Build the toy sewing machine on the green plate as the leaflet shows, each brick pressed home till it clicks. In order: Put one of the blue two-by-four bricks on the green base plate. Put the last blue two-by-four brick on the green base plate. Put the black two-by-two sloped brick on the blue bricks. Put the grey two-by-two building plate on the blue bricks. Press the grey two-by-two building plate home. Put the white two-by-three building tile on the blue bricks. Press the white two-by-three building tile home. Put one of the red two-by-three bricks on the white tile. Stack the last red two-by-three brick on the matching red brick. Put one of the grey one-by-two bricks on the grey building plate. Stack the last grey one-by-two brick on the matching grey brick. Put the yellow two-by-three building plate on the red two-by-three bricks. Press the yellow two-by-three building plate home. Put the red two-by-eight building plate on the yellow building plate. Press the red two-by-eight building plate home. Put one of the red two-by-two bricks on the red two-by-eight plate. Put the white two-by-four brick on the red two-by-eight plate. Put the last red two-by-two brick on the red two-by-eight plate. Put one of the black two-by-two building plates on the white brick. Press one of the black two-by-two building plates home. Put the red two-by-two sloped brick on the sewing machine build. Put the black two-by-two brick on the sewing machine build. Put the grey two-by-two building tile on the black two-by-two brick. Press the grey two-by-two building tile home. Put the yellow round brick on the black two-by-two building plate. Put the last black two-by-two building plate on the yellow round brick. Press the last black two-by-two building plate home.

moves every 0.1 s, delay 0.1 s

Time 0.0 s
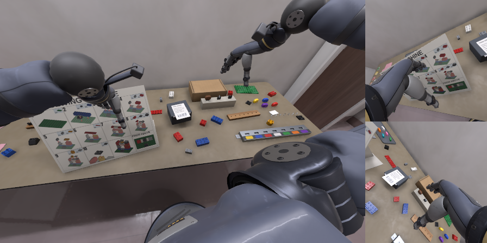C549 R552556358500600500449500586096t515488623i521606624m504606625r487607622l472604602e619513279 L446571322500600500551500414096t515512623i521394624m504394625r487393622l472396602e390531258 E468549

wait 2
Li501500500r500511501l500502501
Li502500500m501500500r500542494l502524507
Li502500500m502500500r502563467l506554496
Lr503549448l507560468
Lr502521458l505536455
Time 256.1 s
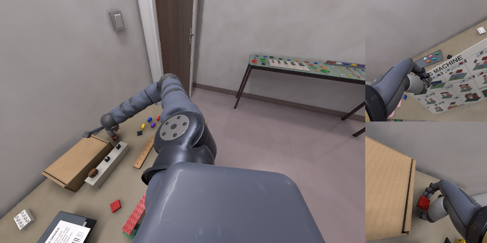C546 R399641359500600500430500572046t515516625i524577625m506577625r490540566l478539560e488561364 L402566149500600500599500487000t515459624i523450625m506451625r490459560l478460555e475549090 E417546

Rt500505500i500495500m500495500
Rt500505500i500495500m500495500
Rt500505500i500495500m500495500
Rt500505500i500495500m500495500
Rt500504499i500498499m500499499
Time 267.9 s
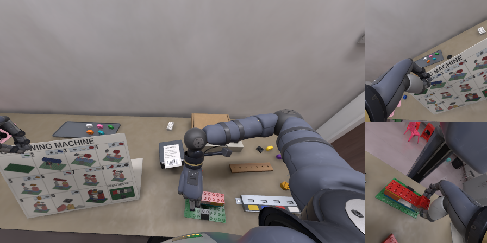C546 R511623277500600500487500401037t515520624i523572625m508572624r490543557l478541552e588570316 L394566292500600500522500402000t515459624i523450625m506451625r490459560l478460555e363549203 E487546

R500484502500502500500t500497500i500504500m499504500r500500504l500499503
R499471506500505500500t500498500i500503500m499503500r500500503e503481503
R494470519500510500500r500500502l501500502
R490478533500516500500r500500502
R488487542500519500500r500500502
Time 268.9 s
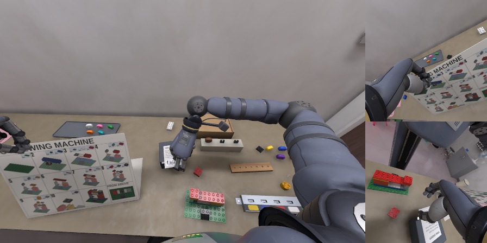C546 R503609305500600500446500416046t515516624i524577625m506577625r490541566l478539560e591561317 L394566292500600500522500402000t515459624i523450625m506451625r490459560l478460555e363549203 E487546

R487500546501518500500
R486500545500518500500
R486500545500519500500e489497505
R486500545501519500500e489496505
R486500545501519500500e488496505
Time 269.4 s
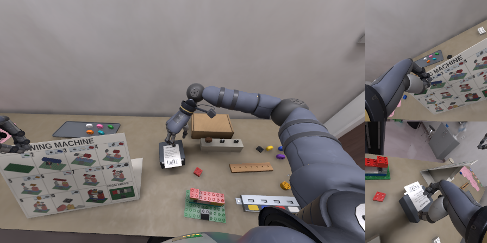C546 R496609330501600499420500440046t515516624i524577625m506577625r490540566l478539560e586561319 L394566292500600500522500402000t515459624i523450625m506451625r490459560l478460555e363549203 E487546

R486501545501519501500
R487500545501519500500
R487501545501519500500
R486503545501519500500
R486507544501518500500e477499505
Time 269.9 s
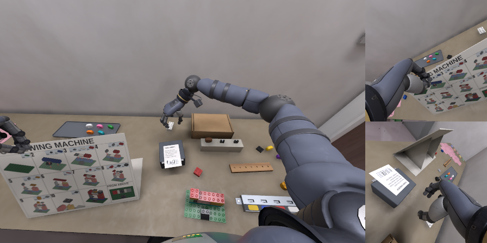C546 R489609356500600499404500473046t515516624i524577625m506577625r490540566l478539560e577560322 L394566292500600500522500402000t515459624i523450625m506451625r490459560l478460555e363549203 E487546

R487514541501518500500e475502505
R488522537501519500500e478507502
R491532528501518500500e483512500
R494536519501517501500e490513499
R497532509501512500500e495513498
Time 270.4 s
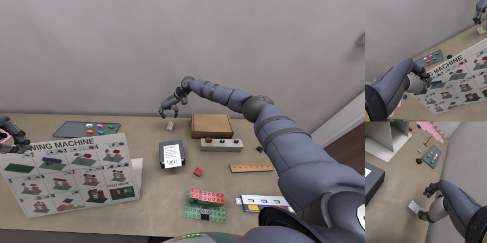C546 R483619377500600499400500507046t515516624i524577625m506577625r490540566l478539560e564563325 L394566292500600500522500402000t515459624i523450625m506451625r490459560l478460555e363549203 E487546

R499523502501507500500e499511498
R499513499
hold
R500500500
hold
